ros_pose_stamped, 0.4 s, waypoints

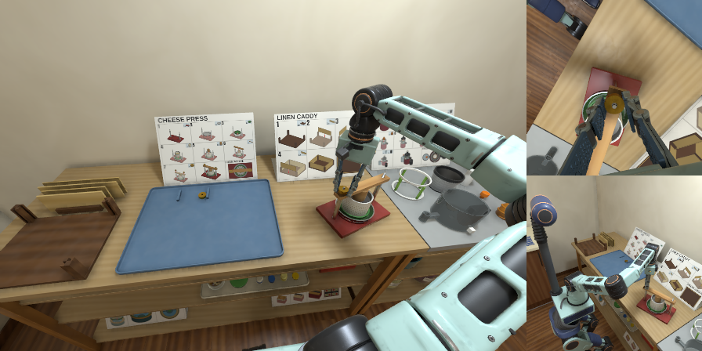R 461 -195 175, -1 -1 -100, 64 77 -1, 30. Base. Head -7 40. Camera 5 125 631, 77 -9 -64, -12 -99 0
pose: {position: {x: 0.4609, y: -0.1948, z: 0.1749}, orientation: {x: -0.340, y: -0.940, z: 0.006, w: 0.004}}
gripper: {position: 0.0302}
base: {forward: 0.0000, left: 0.0000, turn_left: 0.000}
head: {pan: -0.121, tilt: 0.690}

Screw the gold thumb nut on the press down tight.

pose: {position: {x: 0.4609, y: -0.1956, z: 0.1759}, orientation: {x: -0.716, y: -0.698, z: 0.008, w: -0.002}}
gripper: {position: 0.0204}
